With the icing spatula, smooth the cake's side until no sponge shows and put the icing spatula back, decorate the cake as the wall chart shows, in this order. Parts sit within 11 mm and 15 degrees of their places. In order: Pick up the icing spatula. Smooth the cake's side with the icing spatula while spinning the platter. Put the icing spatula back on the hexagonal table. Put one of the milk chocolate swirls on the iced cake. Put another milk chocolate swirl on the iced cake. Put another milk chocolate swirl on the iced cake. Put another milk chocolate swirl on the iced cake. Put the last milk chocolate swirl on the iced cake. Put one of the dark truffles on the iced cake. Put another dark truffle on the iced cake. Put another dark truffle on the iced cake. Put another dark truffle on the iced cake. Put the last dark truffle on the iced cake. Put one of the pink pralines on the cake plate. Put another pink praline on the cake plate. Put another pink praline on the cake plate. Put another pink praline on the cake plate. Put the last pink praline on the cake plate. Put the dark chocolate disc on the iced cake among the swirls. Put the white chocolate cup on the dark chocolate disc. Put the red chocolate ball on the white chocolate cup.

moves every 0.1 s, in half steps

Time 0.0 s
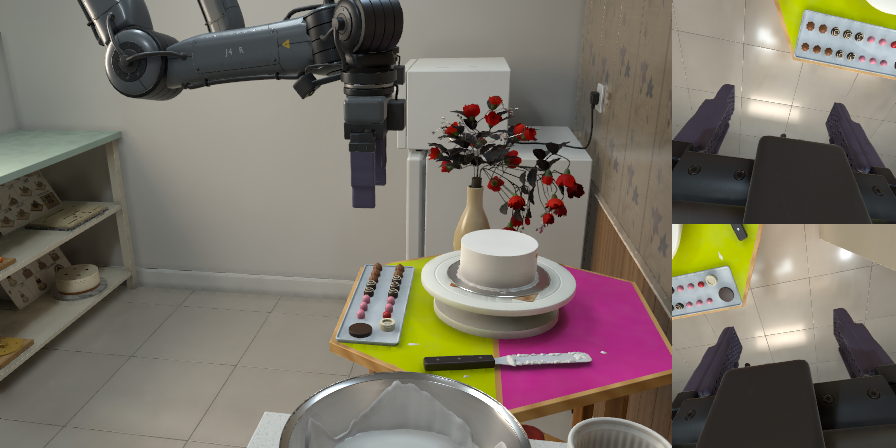C519 R508562451500600500479500402094e430520485 L522563574500600500479500402094e444527617

hold
R499500498
R498502492496498500500
R497502481489496501500
R494504472482494501500
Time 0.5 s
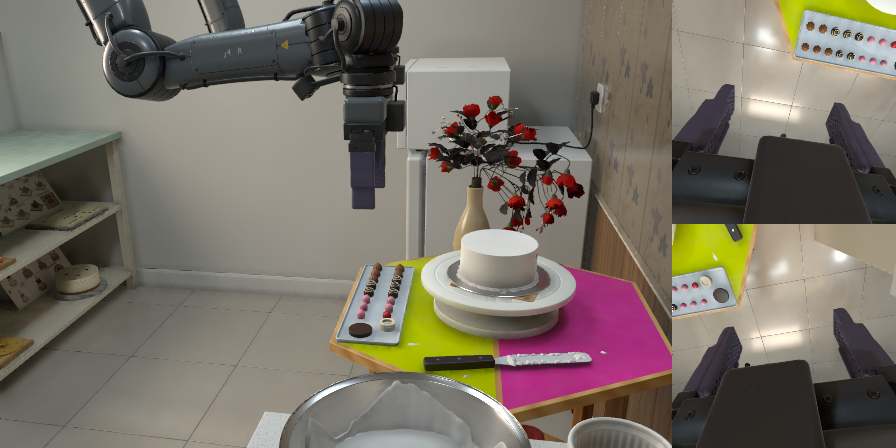C519 R508562449500600496481496402094e429520484 L522563575500600500479500402094e444527617

R492504461473490501500
R489506451467484502500
R490506444463480504500
R488504440459478504500
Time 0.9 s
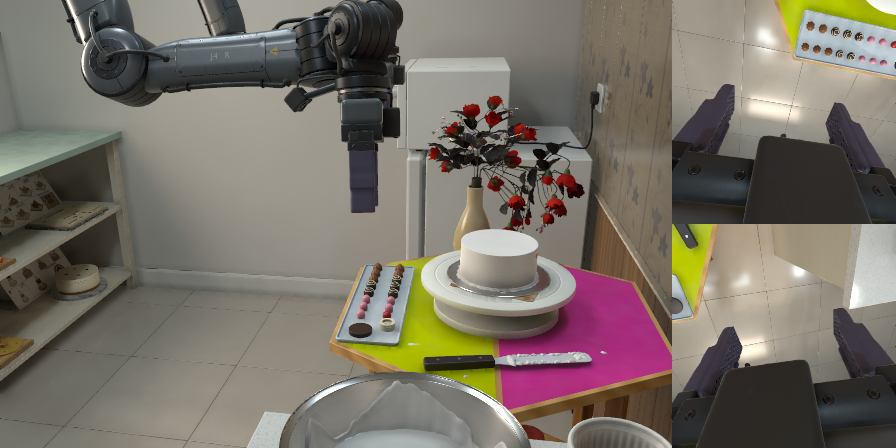C519 R506563438500596473492473404094e423520477 L522563574500600500479500402094e444527617

R488504440455472504500
R488508445453466505500
R487512452453460505500
R487516464454454507500
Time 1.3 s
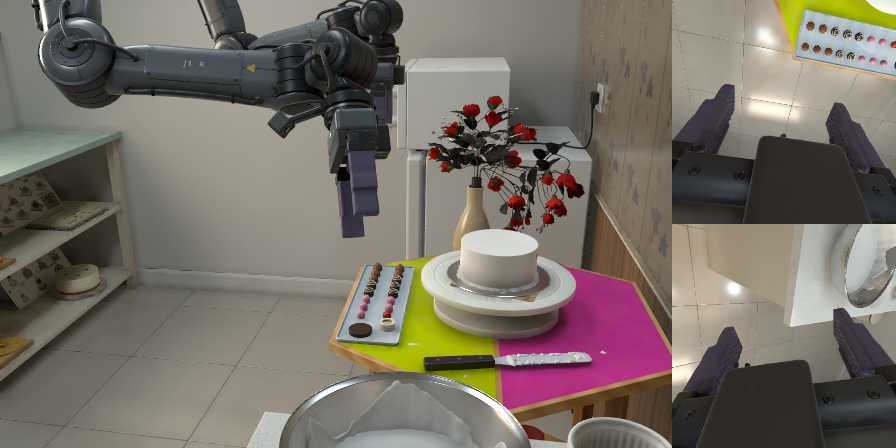C519 R503565426507580441516441421094e412517466 L522563575500600500479500402094e444527617

R510498492462458498500e454468441
R544466526475466479500e478456439
R571444546485474465500e500448441
R574442553495476457500e510444444
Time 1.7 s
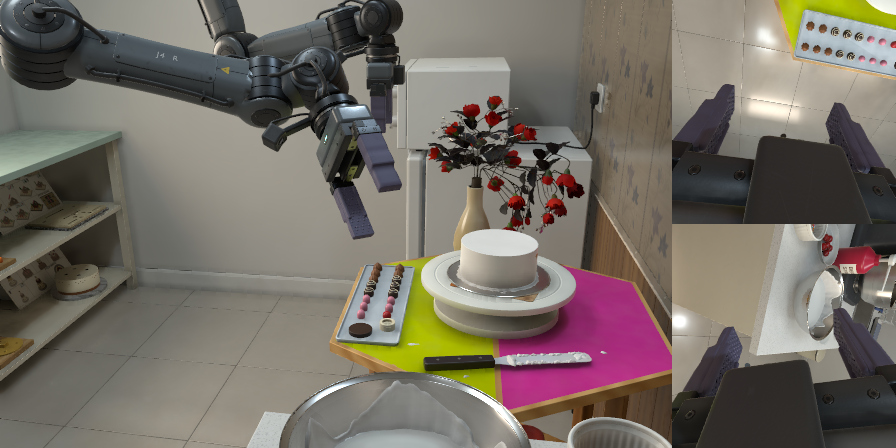C519 R511559430534563430526422443094e407508452 L522563574500600500479500402094e444527617

R561448553501478456500e510440447
R541462555508478461500e504438450
R520480553516478466500e498434451
R498498547524482473500e491432455
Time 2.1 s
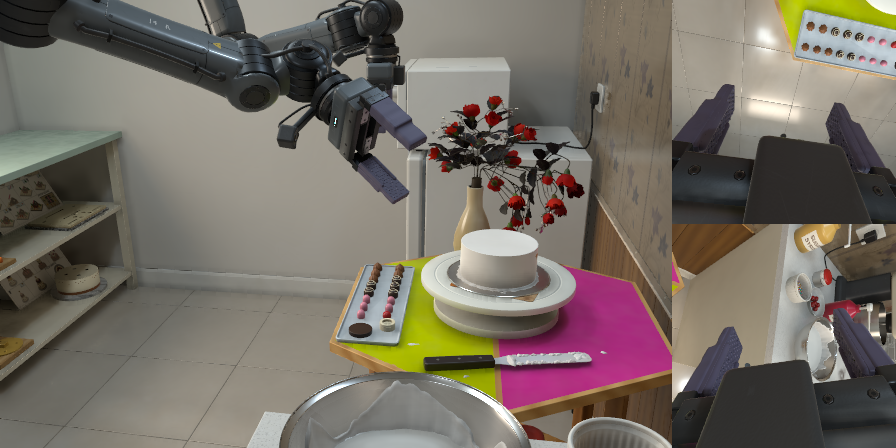C519 R520551442562552441512419442094e409494441 L522563575500600500479500402094e444528617

R476512540530486479500e486432458
R456522533534490486500e479432461
R436532524537494493500e472432465
R423538517540500499500e470434471
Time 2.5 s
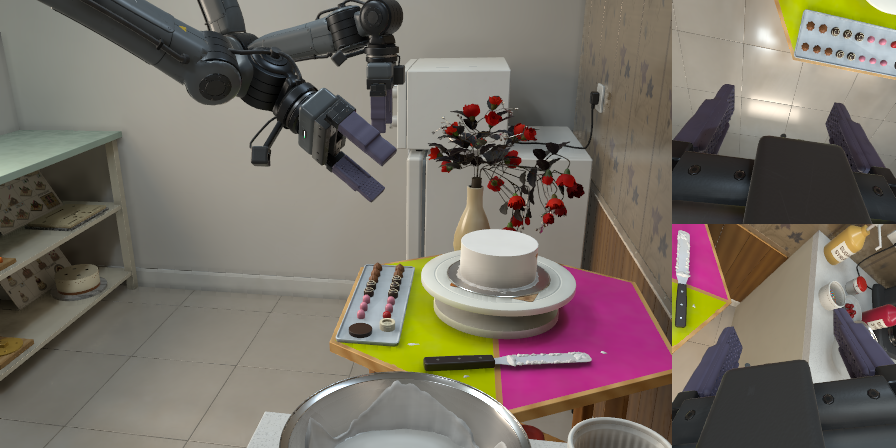C519 R510556449572557459509435425094e404479433 L522563574500600500479500402094e444527617

R411540512540506503500e466440475
R405540509541510507500e464446481
R399538507540514510500e462450484
R398534506538518511500e464452488
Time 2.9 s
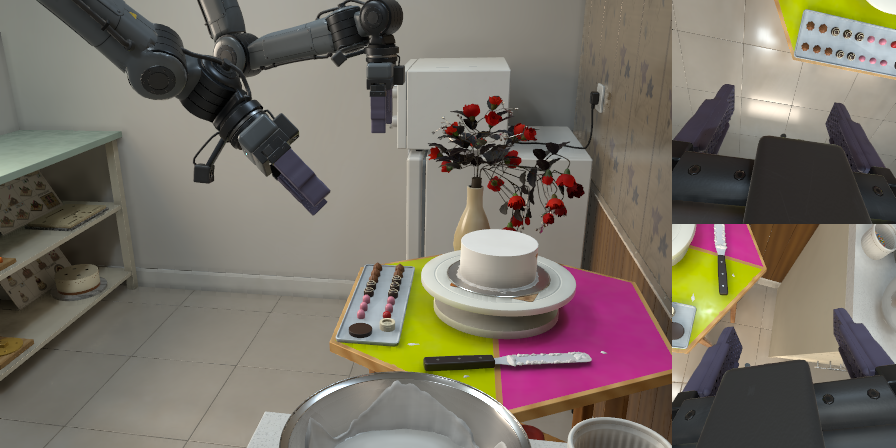C519 R489565451566570474505461408094e396467428 L522563574500600500479500402094e444528617

R402532508536520512500e462464493
R407526510534522511500e463466495
R413524511531522511500e467472498
R427516513526520511500e470478498
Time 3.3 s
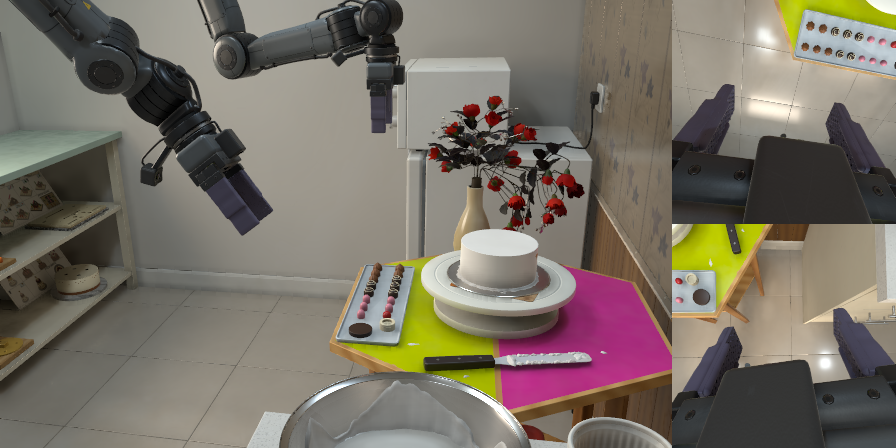C519 R468571453556581483491486401094e388459427 L522563574500600500479500402094e444527617

R436514512522516511500e475482500
R451508511517514507500
R464508509512510505500
R479506507506506503500
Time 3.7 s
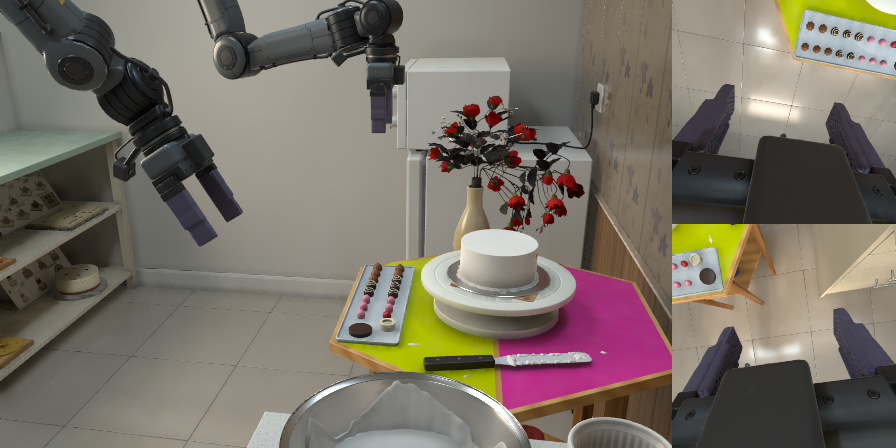C519 R456574456550586489481499402094e384456427 L522563574500600500479500402094e444527617

R492502502504504503500
hold
hold
hold
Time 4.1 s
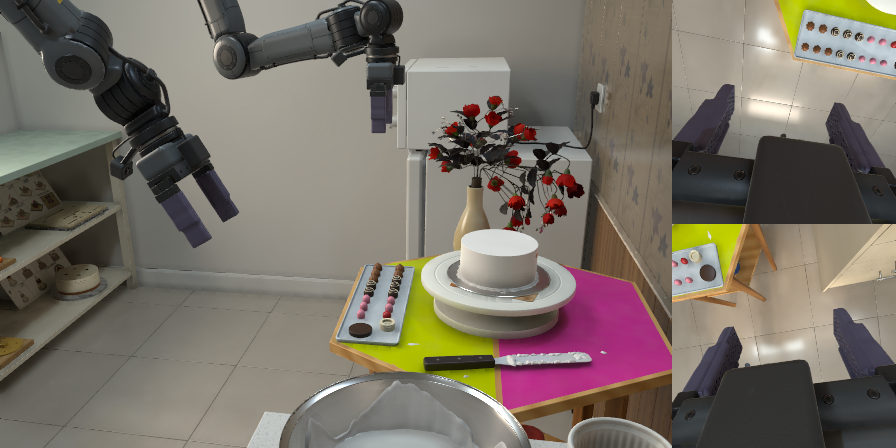C519 R455574456549587490479500402094e383456427 L522563574500600500479500402094e444527617

L486496492498504496500
L471490480495510491500
L455486468491516487500
L447482461489520483500
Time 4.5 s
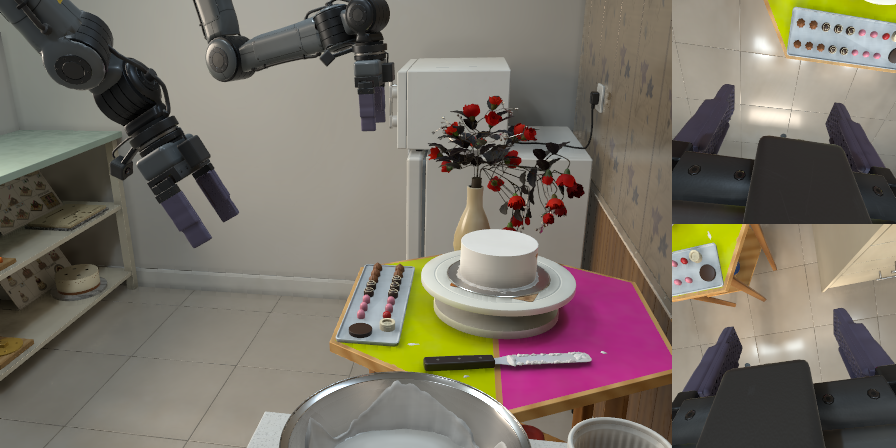C519 R455574456549587490479500402094e383456427 L516561570506600496472498404094e438529619

L439480456488522482500
L436478453487524480500
L433478452487524480500
L434478454487524480500
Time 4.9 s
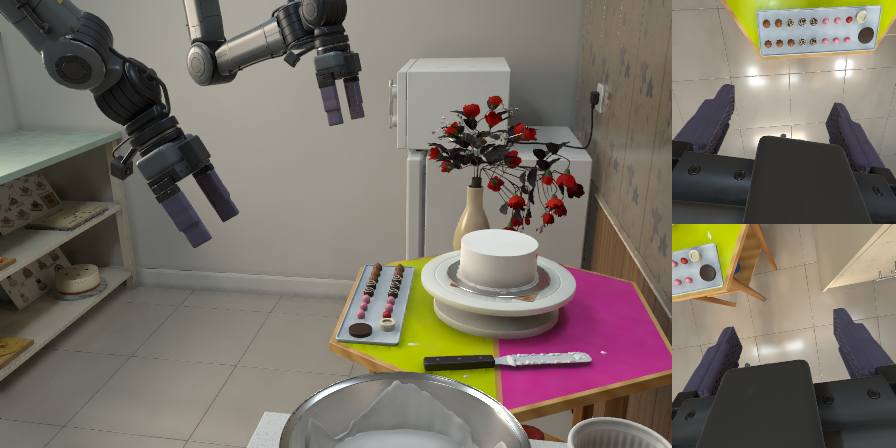C519 R455574456549587490479500402094e383456427 L502556560519597484455495411094e426532625

L435478451485524481500
L435478451485524481500
L435476451487524480500
L433476452487524480500
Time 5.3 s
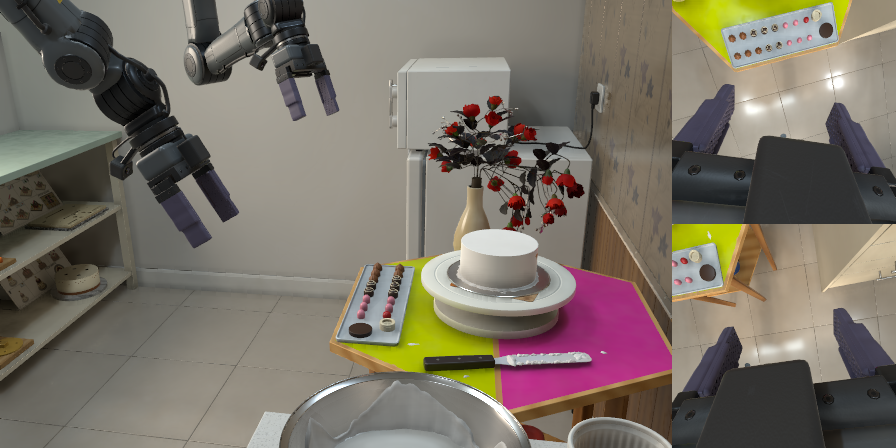C519 R455574456549587490479500402094e383456427 L487551549530591470439494421094e423532637

L434474450485524481500
L434474450485524481500
L437476452488522482500
L444480460489520483500
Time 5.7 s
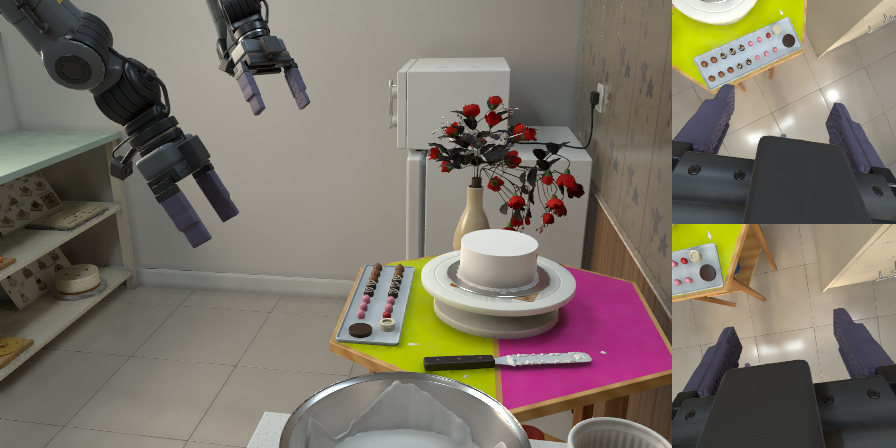C519 R455574456549587490479500402094e383456427 L472545539537582456425498434094e444527649

L456484469491518487500
L470490478493512492500
L483496486496506497500
hold
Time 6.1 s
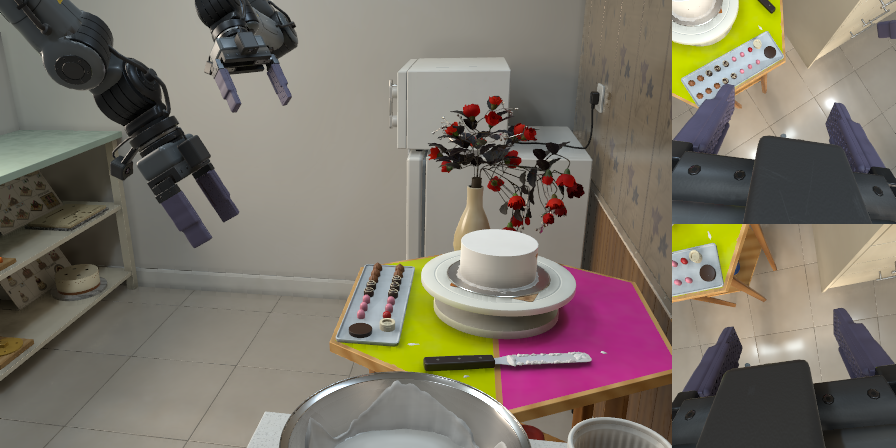C519 R455574456549587490479500402094e383456427 L465543534538577448419500441094e462519649

hold
L500500500
hold
B501500501
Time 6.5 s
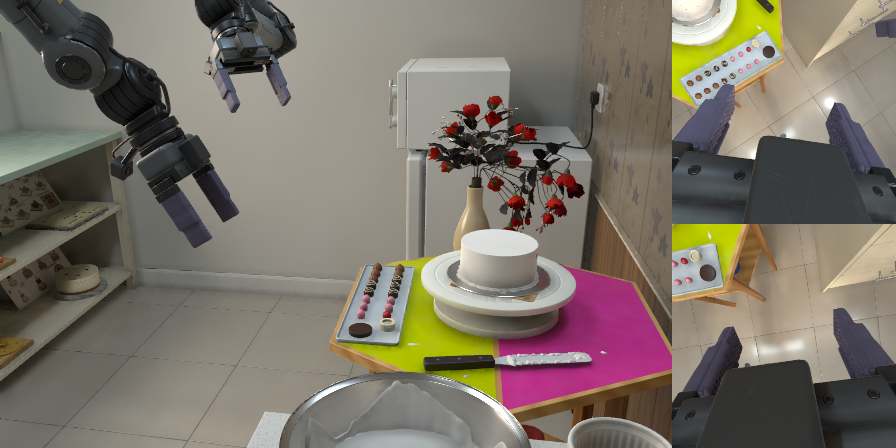C519 R455574456549587490479500402094e383456427 L465543534537577448419500441094e461519649

B508499506
B520498515
B534497526
R504498500 B546496535
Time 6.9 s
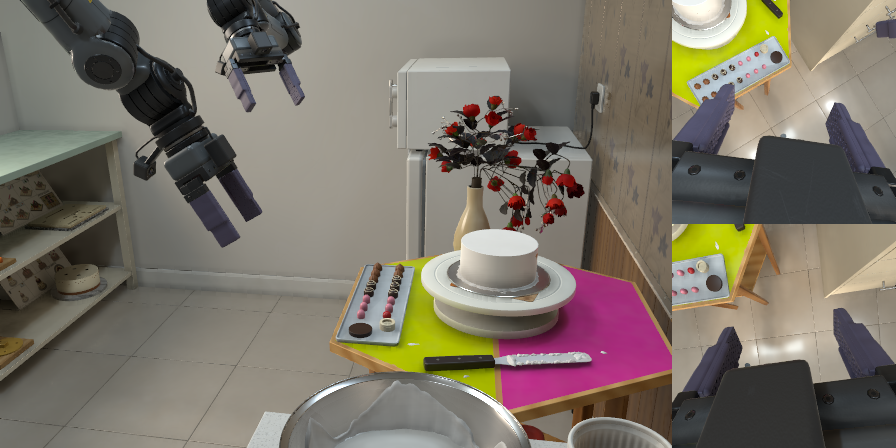C519 R468574456549587492483500401094e398456424 L474543534540577450422500438094e466519650

B554496541
B558496544
L501500502 B557496544
B553497540
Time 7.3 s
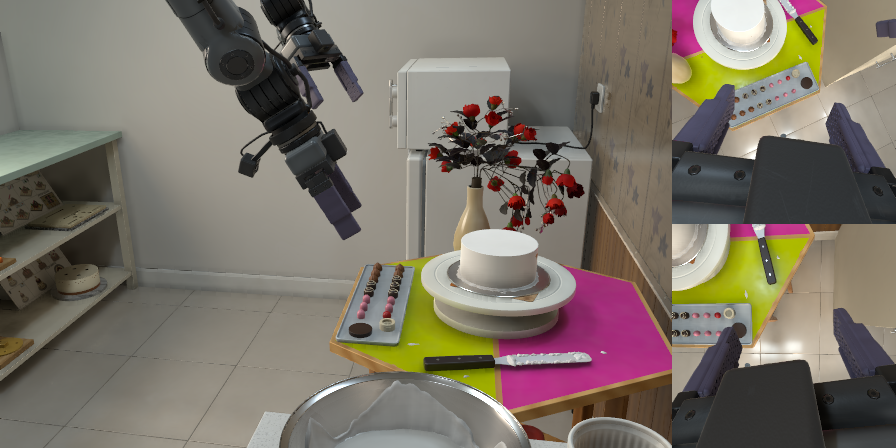C519 R507574460550587498497500400094e441456419 L503543538546577455431500428094e479519652

B544497533
B532497525
B518498515
hold
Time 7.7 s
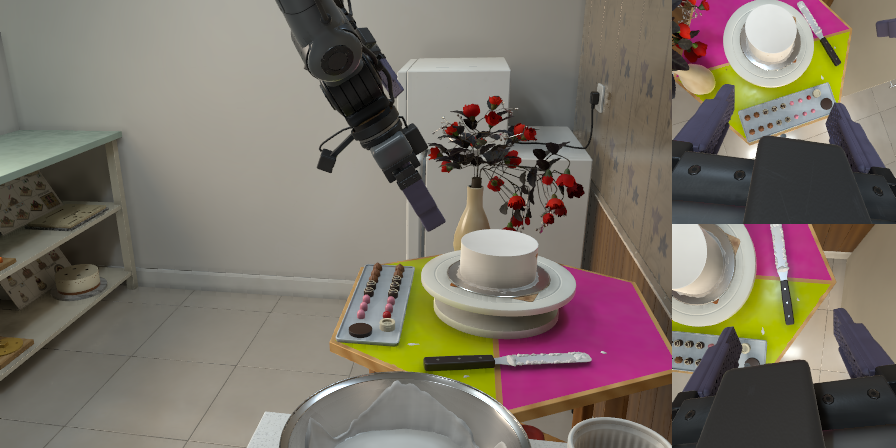C519 R531574465550587502505500400094e468456419 L520543543549577459437500423094e487520654

hold
hold
hold
hold
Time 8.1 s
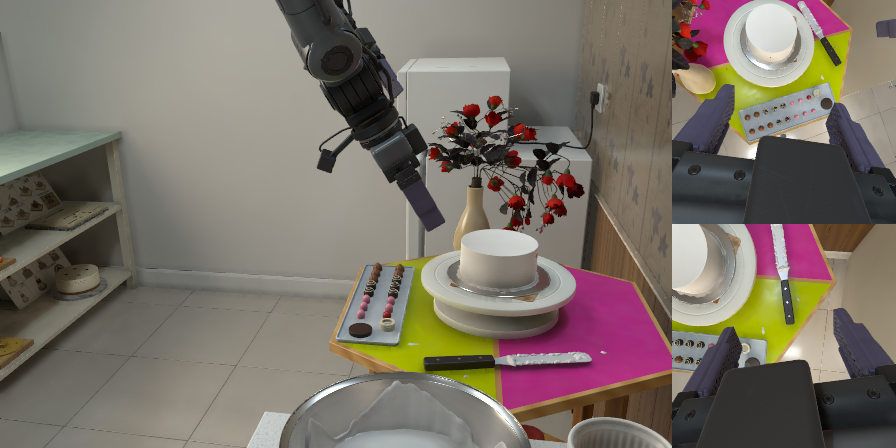C519 R530574465550587502505500400094e468456419 L520543543549577459437500423094e487519654

hold
R500502500 L500502500
R500510500e500510500 L500510500e500510500
R500524500e500524500 L500522500e500524500
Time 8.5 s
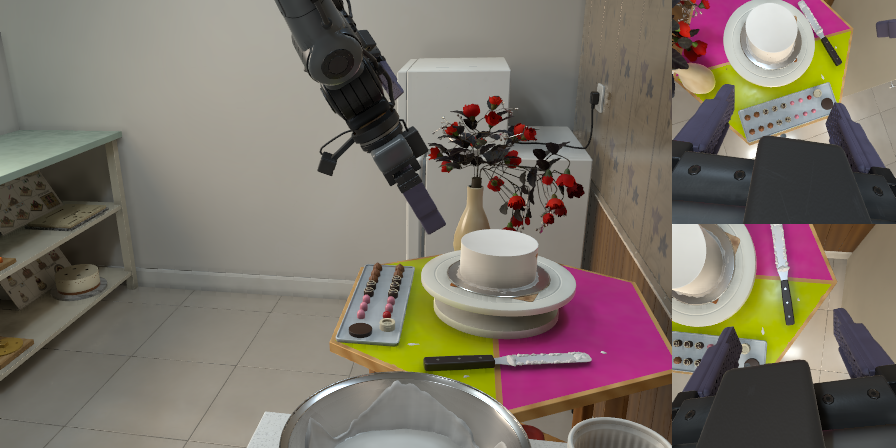C519 R530576465550587502505500400094e468457419 L520545543549577459437500423094e487520654

R500536500e500536500 L500536500e500536500
R500544500e503542501 L500546500e505536502
R500550500e507546501 L500552500e509534504
R500546500e504544500 L500546500e506536503
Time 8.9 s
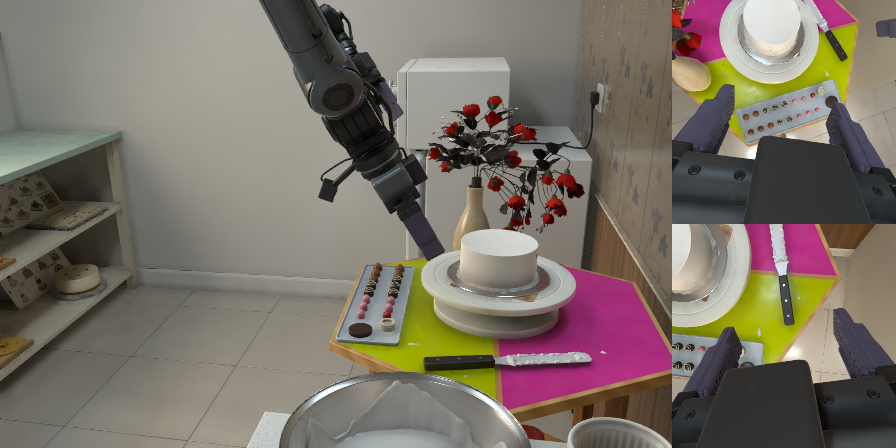C519 R530586465550587502505500400094e469466419 L520555543549577459437500423094e488528654

R500540500e500540500 L500540500e500540500
R500538500e500540500 L500538500e497542499
R500540500e500540500 L498540501e500540500
R500540500e498540501 L500538500e500540500
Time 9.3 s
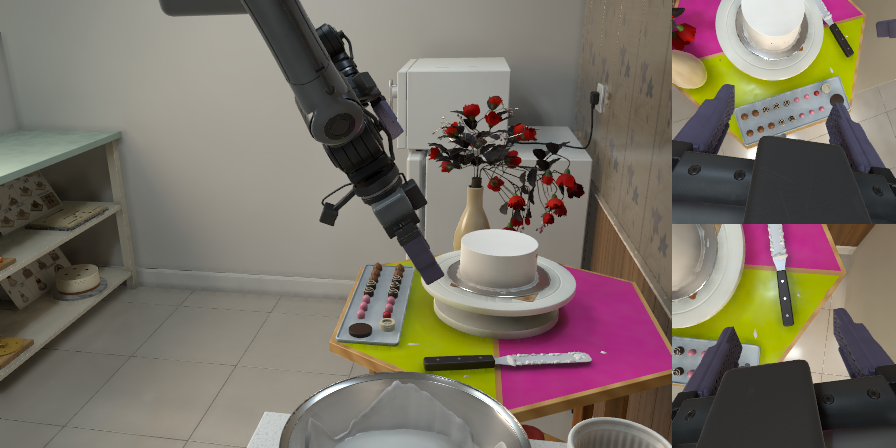C519 R530595465550587502505500400094e469475419 L520564543549577459437500423094e488536654

R500538500e498540501 L500538500e497540499
R500536500e500538500 L500538500e499540498
R500538500e500538500 L500538500e500540500
R500538500e498540501 L500538500e499540498
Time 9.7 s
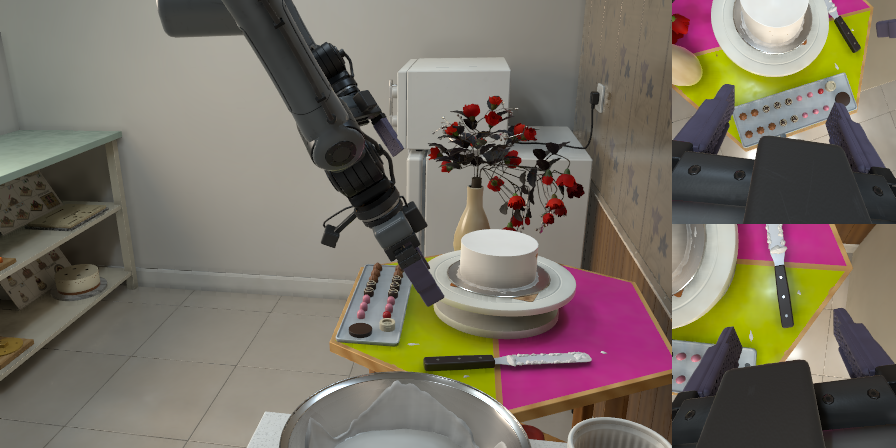C519 R531603465550587502505500400094e469484419 L520573543549577459437500423094e488545654

R497540499e500540500 L497540499e500540500
R500534500e497536499 L502534499e496544497
R503520501e492528498 L503522501e488544495
R500508500e493514499 Le492524498
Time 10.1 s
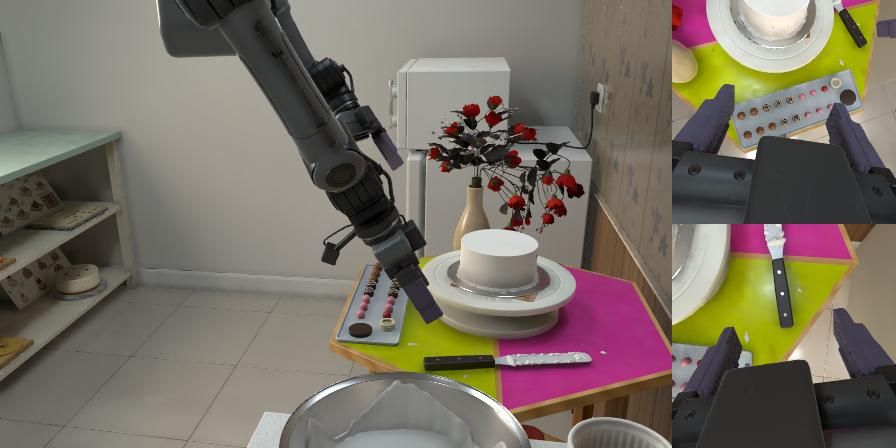C519 R530610465550587502505500400094e468491419 L520579543550577459437500423094e487555654

hold
hold
L500502500
hold
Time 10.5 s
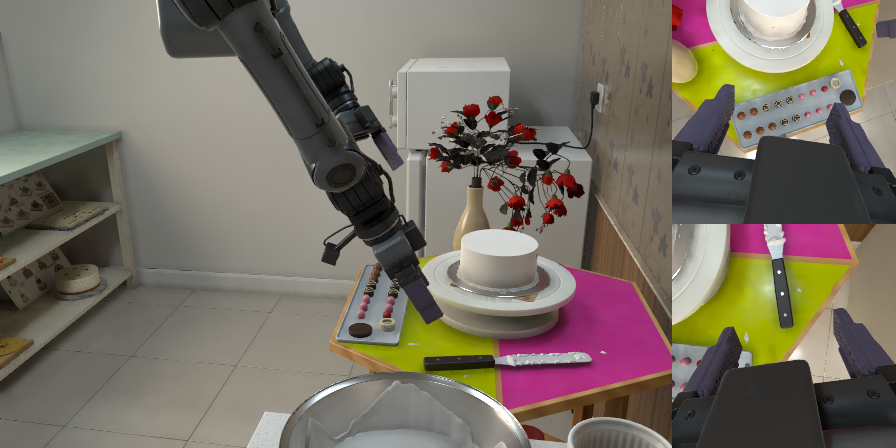C519 R530610465550587502505500400094e468491419 L520579543549577459437500423094e487555654

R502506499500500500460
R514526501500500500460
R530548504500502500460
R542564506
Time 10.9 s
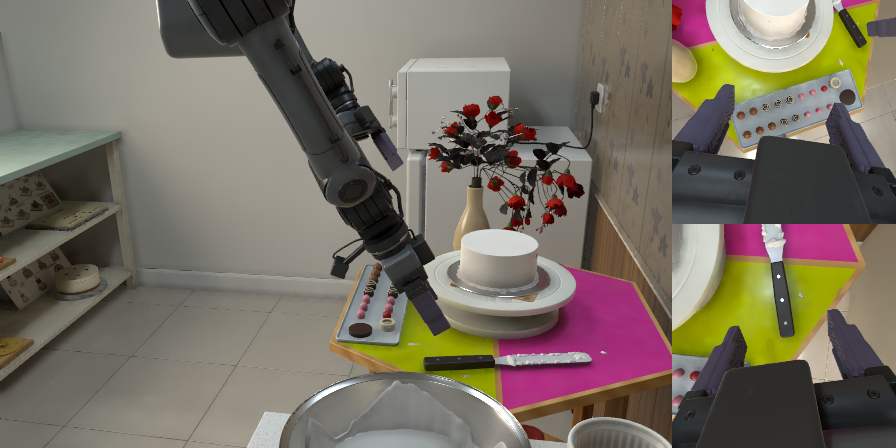C519 R535617466550587502504500400076e473496420 L520579543549577459437500423094e487555654

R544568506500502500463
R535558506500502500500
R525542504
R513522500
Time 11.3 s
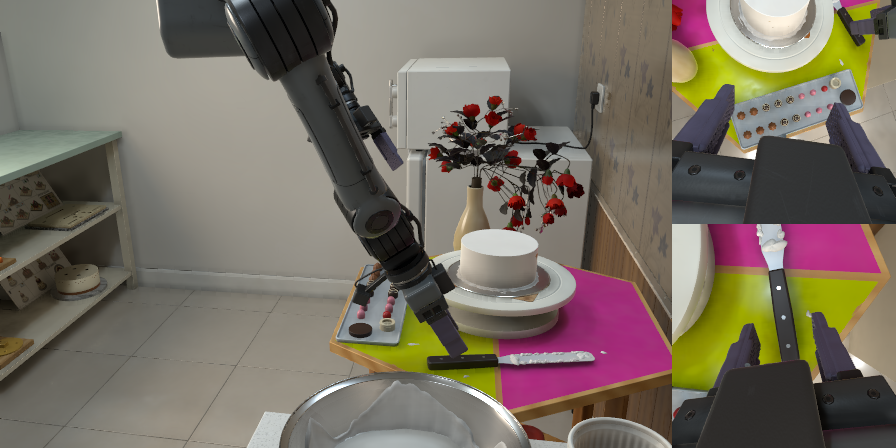C519 R542629467550587502503500400049e483505425 L520579543549577459437500423094e487555654

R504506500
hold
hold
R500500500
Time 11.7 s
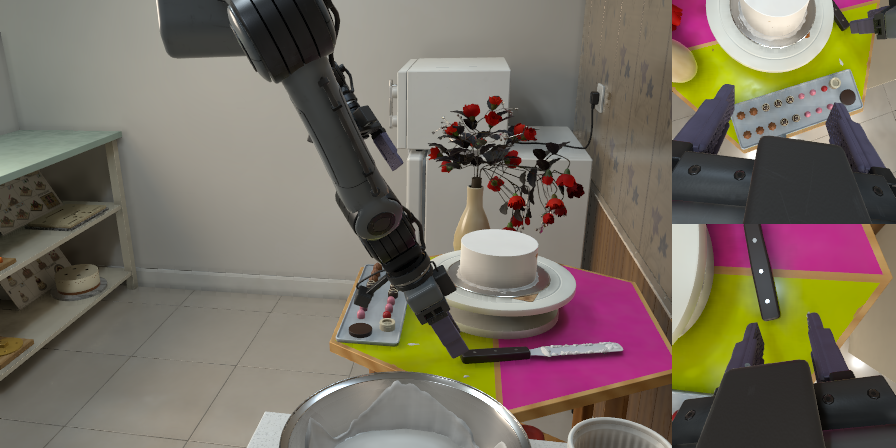C519 R542629467550587502503500400046e484506425 L520579543549577459437500423094e487555654

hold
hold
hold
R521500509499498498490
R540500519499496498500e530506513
